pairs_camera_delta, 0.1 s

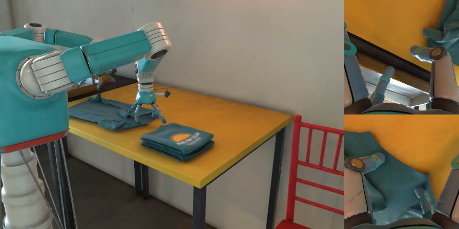R -106 18 1418, 0 93 36, -63 28 -73, 71, tips 0 -42 123, 96 0 108, 0 43 123, -96 0 109. L -380 -145 1708, -15 83 54, 53 53 -66, 39, tips 0 26 123, 96 0 109, 0 -26 123, -95 0 109. Base. Camera 534, -1 -93 -36

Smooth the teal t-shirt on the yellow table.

R: position x=+4 y=+3 z=-3 rotation rx=+0.1 ry=-0.1 rz=-0.2 grip=+1 thumb thumb_x=+0 thumb_y=+1 thumb_z=+0 index index_x=+1 index_y=+0 index_z=+0 middle middle_x=+0 middle_y=+1 middle_z=+0 ring ring_x=+0 ring_y=+0 ring_z=+0 | L: position x=+7 y=-2 z=-6 rotation rx=-3.6 ry=+6.0 rz=-0.1 grip=-1 thumb thumb_x=+0 thumb_y=-1 thumb_z=-1 index index_x=+0 index_y=+0 index_z=+0 middle middle_x=+0 middle_y=+0 middle_z=+0 ring ring_x=-1 ring_y=+0 ring_z=-1 | base forward=+0 left=+0 turn_left=+0.0
